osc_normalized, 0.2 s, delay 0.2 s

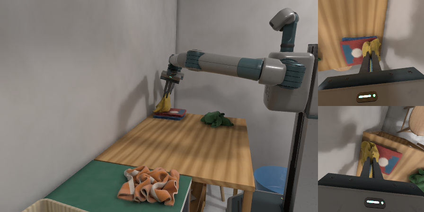R 753 -278 924, 25 21 -94, -95 -11 -28, 9. L 745 -153 924, 28 -18 -94, 95 16 25, 8. Base. Camera 318 1413 1254, 28 -93 -24, -96 -29 1

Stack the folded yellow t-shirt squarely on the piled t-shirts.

[-0.083, 0.001, -0.098, -0.005, 0.044, 0.002, 0.93, -0.079, -0.001, -0.091, -0.008, 0.039, -0.014, 0.93, 0.000, 0.000, 0.000]
